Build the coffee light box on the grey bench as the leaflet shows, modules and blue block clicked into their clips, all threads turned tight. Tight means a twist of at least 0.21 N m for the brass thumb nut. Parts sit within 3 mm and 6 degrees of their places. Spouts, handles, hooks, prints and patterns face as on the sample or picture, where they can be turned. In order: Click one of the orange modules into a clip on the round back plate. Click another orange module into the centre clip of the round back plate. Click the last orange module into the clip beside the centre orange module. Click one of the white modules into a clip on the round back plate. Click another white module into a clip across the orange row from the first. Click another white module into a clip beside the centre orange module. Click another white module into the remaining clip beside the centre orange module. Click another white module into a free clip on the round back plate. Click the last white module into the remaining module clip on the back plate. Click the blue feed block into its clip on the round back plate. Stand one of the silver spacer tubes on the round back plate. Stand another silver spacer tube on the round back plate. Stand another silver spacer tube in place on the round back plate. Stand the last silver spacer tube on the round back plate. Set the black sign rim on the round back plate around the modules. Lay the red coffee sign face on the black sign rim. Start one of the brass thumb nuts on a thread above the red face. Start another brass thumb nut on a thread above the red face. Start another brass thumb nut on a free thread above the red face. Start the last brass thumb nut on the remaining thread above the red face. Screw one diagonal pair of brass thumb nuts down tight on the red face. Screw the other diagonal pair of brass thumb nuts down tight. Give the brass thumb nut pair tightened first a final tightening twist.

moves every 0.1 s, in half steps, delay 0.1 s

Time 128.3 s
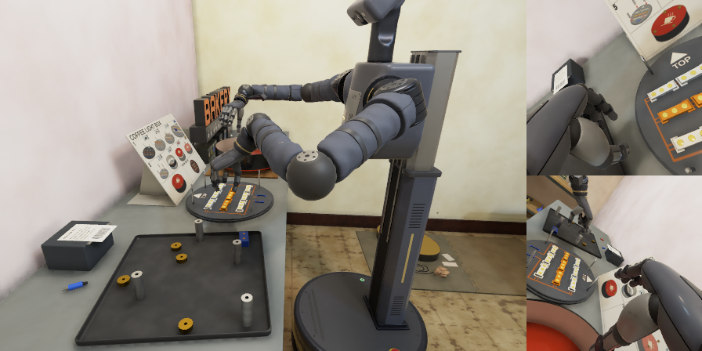C522 R469576573485590459470456415096t515488623i521606624m504606625r487607622l472604602e558545621 L475597454500600501600500498022t515479624i515427625m506457574r490460567l479461560e524556379

L570504405500488497500e585476422
L568512408500490497500e591472427
L556530427501492496500l501500500e580482448
L540548450500494497500
L520546475
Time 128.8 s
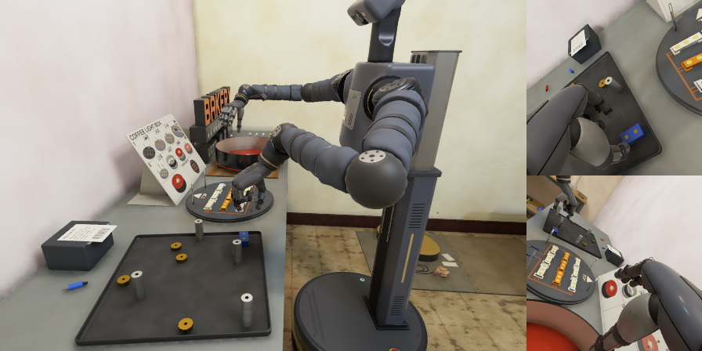C522 R469576573485590459471456415096t515488623i521606624m504606625r487607622l472604602e558545621 L492601432503600501600497507022t515479624i515427625m506457574r490460567l479461560e547550360

L506534492
L500518497
hold
hold
hold
L502510501
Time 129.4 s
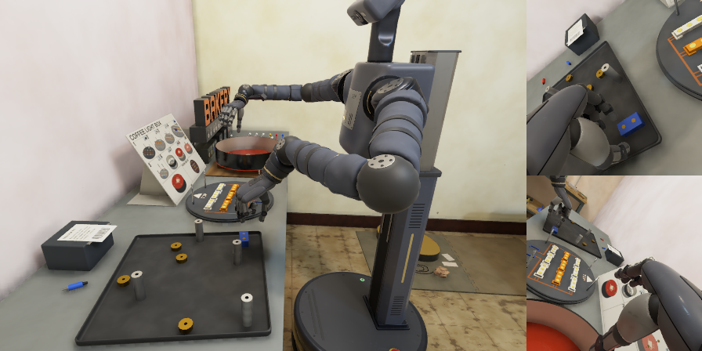C522 R469576573485590459470456415096t515488623i521606624m504606625r487607622l472604602e558545621 L494608429503600500600497508022t515479624i515427625m506457574r490460567l479461560e552551358

L502520501
L503532500500498497500
L503540500
L502534501
L500524500
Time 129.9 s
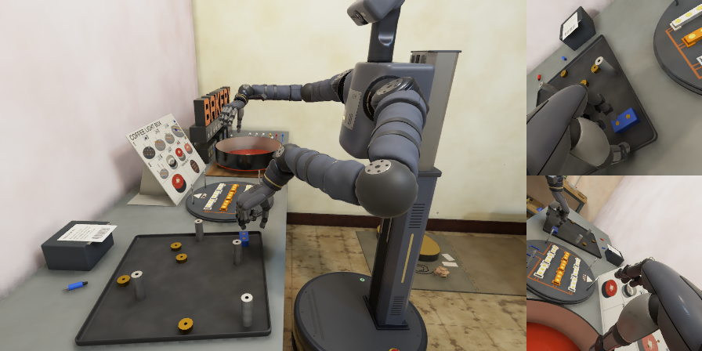C522 R469576573485590459470456415096t515488623i521606624m504606625r487607622l472604602e558545621 L494614430504600500600496509022t515479624i515427625m506457574r490460567l479461560e552554359

L500518500
L500514500
L493508499
L486504499
L483504499
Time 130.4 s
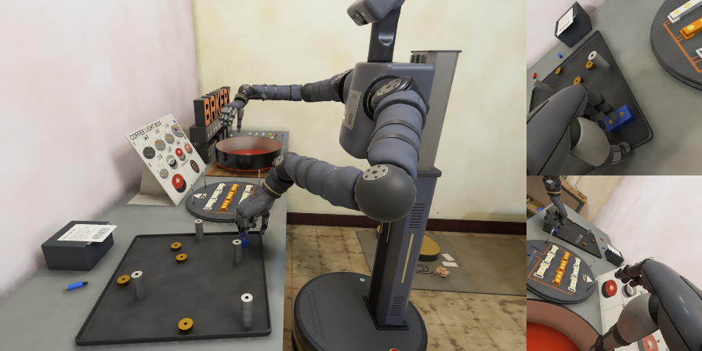C522 R469576573485590459471456415096t515488623i521606624m504606625r487607622l472604602e558545621 L494618430504600500600496509021t515479624i515429625m506457574r490460567l479461560e552555359

L483502499i499496501
L488494498i499495501
L492486497500500500500i499494501
L487482497499500504500i499498500
L477482497499500507500i500501500
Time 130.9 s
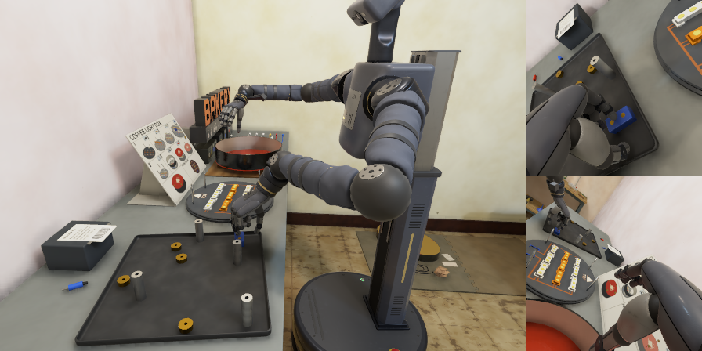C522 R469577573486590459470456415096t515488623i521606624m504606625r487607622l472604602e558545621 L490617429504600500600496509023t515479624i515426626m506457574r490460567l479461560e550555360

L476488499499500507500
L480492499501500506500
L487496500500500503500
L496498499
hold
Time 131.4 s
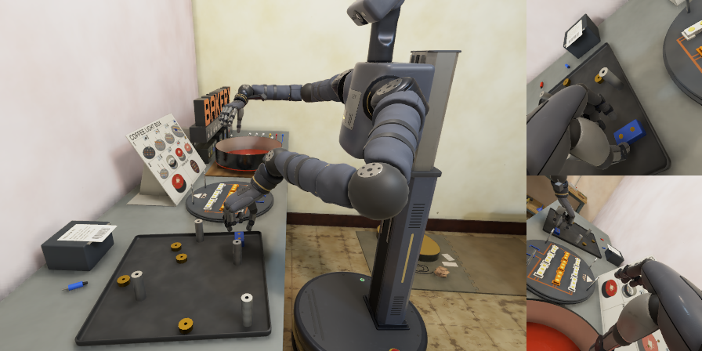C522 R469576573485590459470456415096t515488623i521606624m504606625r487607622l472604602e558545621 L485614429499600500600501509023t515479624i515427626m506457574r490460567l479461560e549555360

hold
L500510500e496498502
L500522500500498500500
L499526502
L500524500500498503500
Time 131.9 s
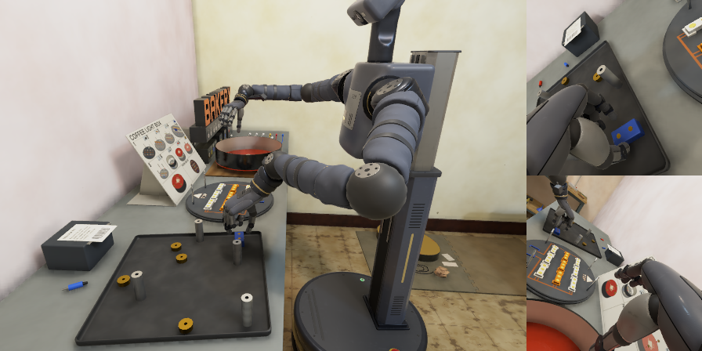C522 R469576573485590459470456415096t515488623i521606624m504606625r487607622l472604602e558545621 L485617429499600500600501510023t515479624i515427626m506457574r490460567l479461560e549555361

L500520500
L500516500500500500500t500496500i500505500
L500510500t500495500i500506500
L500506500t500495500i500506500
L500502500t500496500i500506500
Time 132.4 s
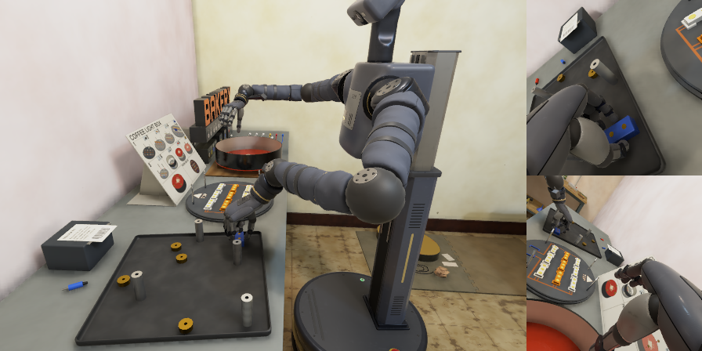C522 R469576573485590459470456415096t515488623i521606624m504606625r487607622l472604602e558545621 L484622429498600500599502510017t515475624i515431626m506457574r490460567l479461560e549558361

Lt500496500i500506500
Lt500496500i500507500
Lt500498500i500504499
L500498500t501493498i501508497m500500498r500500498l500500499
L500488500t501489497i502511496m500500497r500500497l500500497
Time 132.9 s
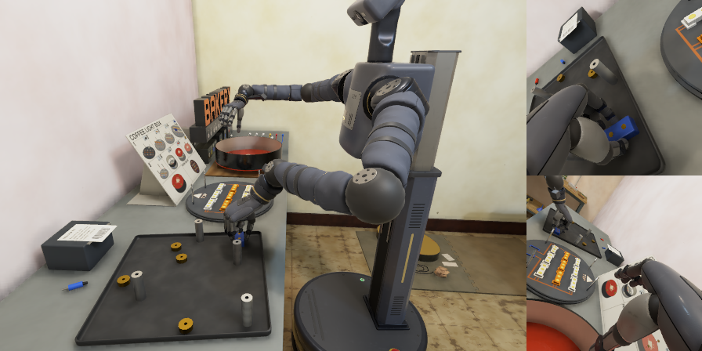C522 R469576573485590459470456415096t515488623i521606624m504606625r487607622l472604602e558545621 L484622429498600500599502510012t515474625i515436626m506457574r490460566l479461560e549558361

L500470500t501487496i502511496m500500497
L500444500i502511497m500500497r500500497l501500497
L502420504m500500497r500500497
L507406523500502500500t501488497m500500497r500500497l501499498e479468501
L511406547500504500500i501513496m500500497r500500497l500500498
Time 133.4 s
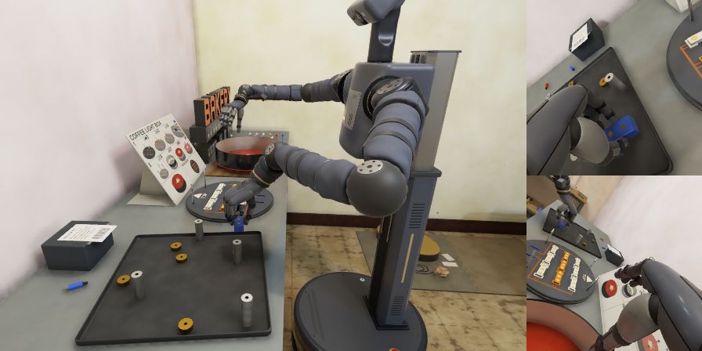C522 R469576573485590459470456415096t515488623i521606624m504606625r487607622l472604602e558545621 L485607430498600500599502510011t515472624i516436626m506456569r491460562l479461556e548554360

L517436578498508499500
L522470601498512499500m500500497r500500497l500500498
L524488614500512500500
L526496615500510500500i502512497m500500497r499499498l500499498e417528588
L526500615500512500500e424524595
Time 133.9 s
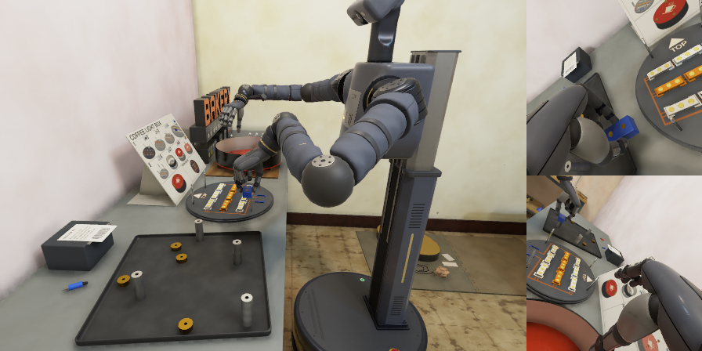C522 R469576573486590459470456415096t515488623i521606624m504606625r487607622l472604602e558545621 L490595455498600500600502501011t515472624i515436625m507456565r491460558l479460553e531556373

L526502615501512498500e433526603
L526502615501512498500m500499499r500499499l500499499e443524610
L525508610500512500500e455522608
L522538591502510501500e479530588
L518570568502506501500r500498499e497536559
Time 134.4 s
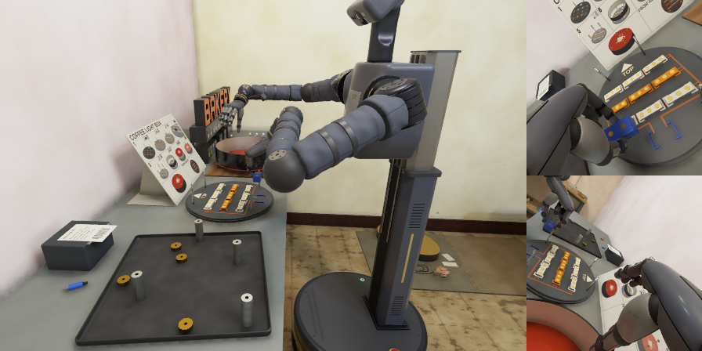C522 R469577573485590459470456415096t515488623i521606624m504606625r487607622l472604602e558545621 L497597486498600500599502490011t515472624i515436626m507455563r490459557l478459551e513562402

L510580536e512538527
L503576510e519534502
L501556498
L500534497500502500500
L498516499
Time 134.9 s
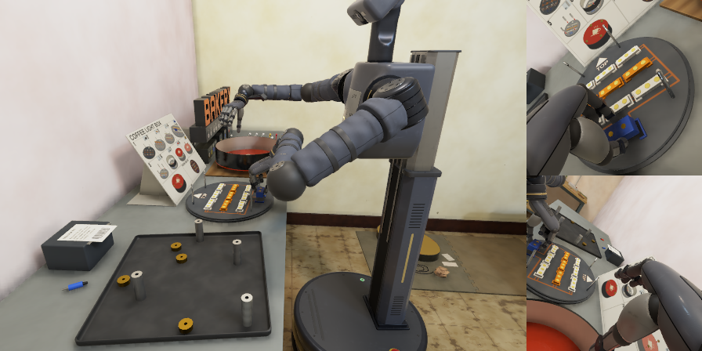C522 R469576573485590459470456415096t515488623i521606624m504606625r487607622l472604602e558545621 L499616493498600500599502488011t515472624i515436626m507455563r490457556l478459551e515571409

hold
L501500498
hold
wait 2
L500504500500498500500
L500508500
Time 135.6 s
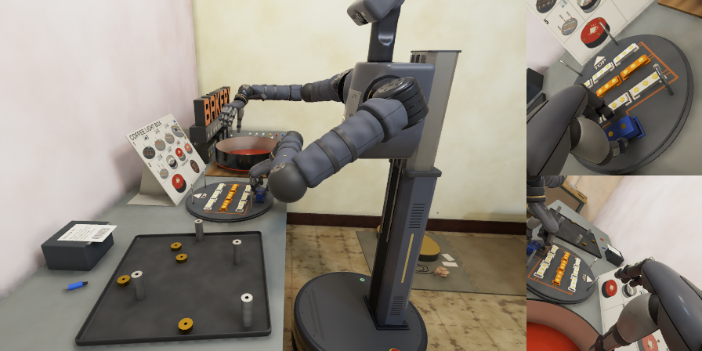C522 R469576573485590459470456415096t515488623i521606624m504606625r487607622l472604602e558545621 L499617493498600500599502488011t515472624i515436626m507455563r490457556l478459551e516572409

L500510500500498500500
L500508500
L500506500
L500504500t501491498i501510497
Lt500497499i500503499
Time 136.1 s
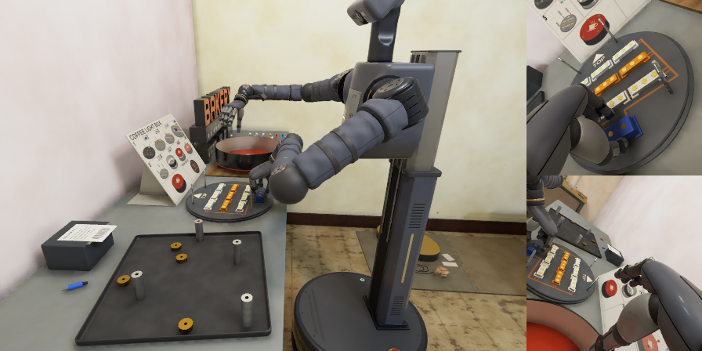C522 R469576573485590459470456415096t515488623i521606624m504606625r487607622l472604602e558545621 L499619493498600500599502489012t515472624i515436626m507455563r490457556l478459551e517573409

L500500500t500501500i500499500
Lt500502500i500498500
L500498500t500503500i500497500
L500492500t500504500i500496500
L500486500t500496501i500506500m500501511r500503510l501502509
L500482500i500506500
L500480500t500494500i500507500r500501508
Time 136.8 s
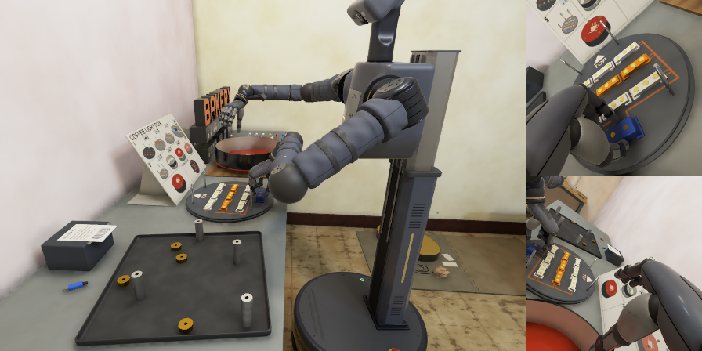C522 R469576573485590459470456415096t515488623i521606624m504606625r487607622l472604602e558545621 L499617493498600500599502489014t515474625i515435626m507457569r490460561l479460556e516573409

Lt500493499i501507499
L500496500t500494500i501507500
Li501506500
Lt500496500i501505500
Lt500494500i501505500
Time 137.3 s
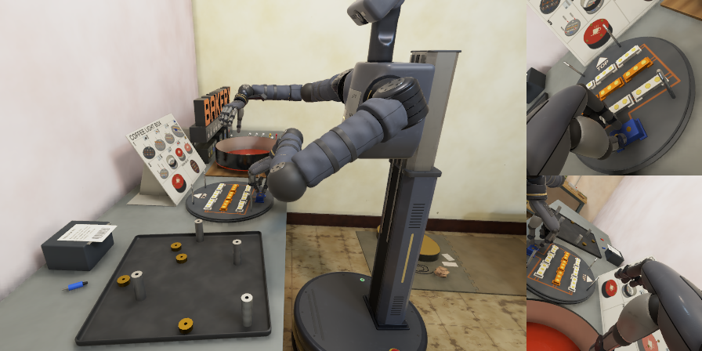C522 R469576573485590459470456415096t515488623i521606624m504606625r487607622l472604602e558545621 L499615493498600500599502489000t515466625i516445626m507456574r490460566l479461560e516572409

L501502498t500494500
L501508498t500494500
L501514498501502498500t500497499i500503499
L501518498t501492497i501508497m500500499r500500499l500500499
L500526497t502489496i502512496m500500497r500500497l500500497
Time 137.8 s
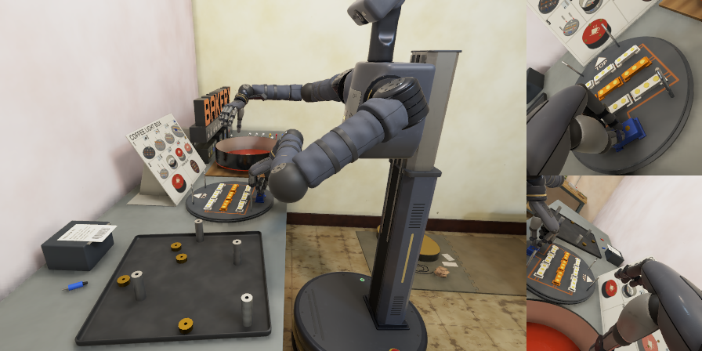C522 R469576573485590459471456415096t515488623i521606624m504606625r487607622l472604602e558545621 L499616493498600501599502488000t514460625i517448626m507456574r490460566l479461560e516572409

L498532499t502488496i502513496e502506501
L497534498m500500497r500500497l501500497
Lm500500497r500500497l501500498
L497534495m500500497r500500497l501500498
Lm500500497r500500497l500500498
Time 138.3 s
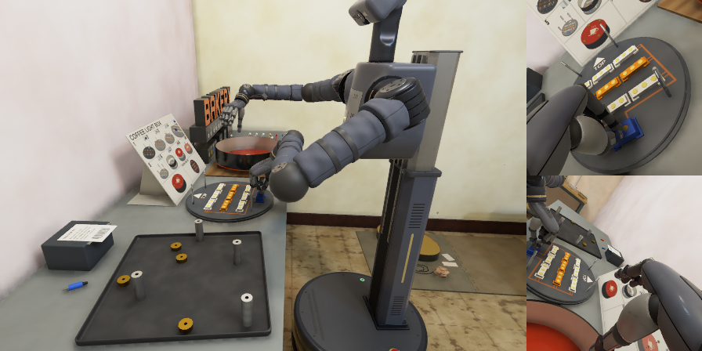C522 R470576573485590459471456415096t515488623i521606624m504606625r487607622l472604602e558545621 L499616494498600502599502487000t512459624i517450625m507456569r490460561l479461556e516572409

Lm500500497r500500497l500500498
R498502503 L497530495t504490497i502511496
R506502512500504500500 L497520495t503498499i500502499m500500501r500500501l500500501
R518502525500510500500 L497502495t503511500i499488500m500500506l500500503
R538500543500518500500 L497470495t502517501i498481500m500501507r499499505
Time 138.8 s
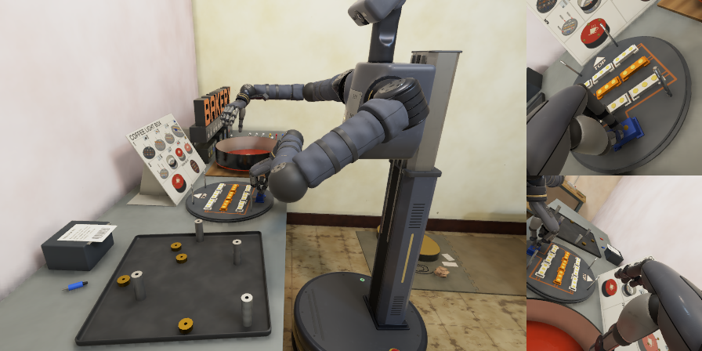C522 R471576575484590459469456416096t515488623i521606624m504606625r487607622l472604602e560545622 L499616493499600501599501488000t513459624i517449625m507456567r491460559l479461554e516572409

R558498556500524500500 L493434492t501516501i498479500m500500506
R567496561500526500500 L486412476499502502500i499489500m500500502r500500504l500500502e482452481
R560498556500524500500 L472418455499504502500m499500501r500500502e489444456
R540500540500516500500 L452450431500506500500r500500502l500500502e511454422
R521502522498510499500 L438480415500508500500m500500501l500500502e530464401
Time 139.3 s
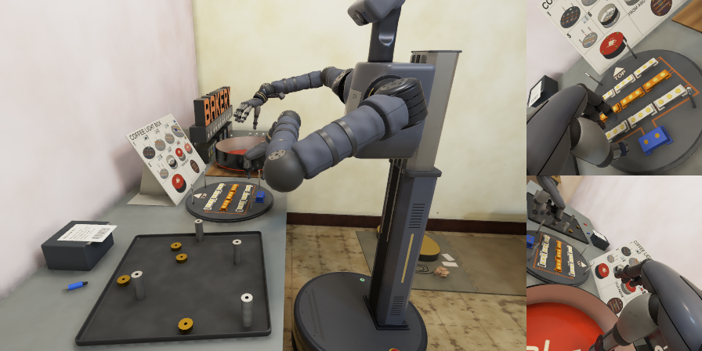C522 R486576590476590464451456425096t515488623i521606624m504606625r487607622l472604602e581527626 L494598486498600500599502486019t515477625i515429625m506457574r490460565l479461558e513563404

R508502509 L434494409500510500500e541466400
L437498409500510500500
L437500409500510500500
L437500409500510500500
L435500408500508500500
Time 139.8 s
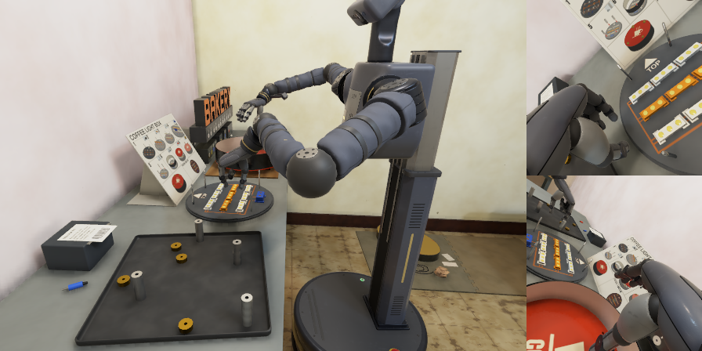C522 R487576592475590464449456426096t515488623i521606624m504606625r487607622l472604602e584523626 L476597461499600500597501477019t515477625i515429625m506457574r490459566l478461559e524554379

L437502409502508501500
L437502409502510501500
L440508414500508500500
L451524430499506502500e518492484
R500500500 L465536451499506502500e509496492
